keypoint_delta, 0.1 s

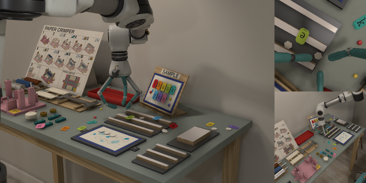R -57 497 1345, 3 100 -3, -77 5 64, 39, tips 0 -26 167, 22 13 167, -22 13 167. Base. Camera 510, 0 29 96, 100 0 0

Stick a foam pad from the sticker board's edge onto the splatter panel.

R499500500505500497498500503t500500500i500500500m500500500 B500500500
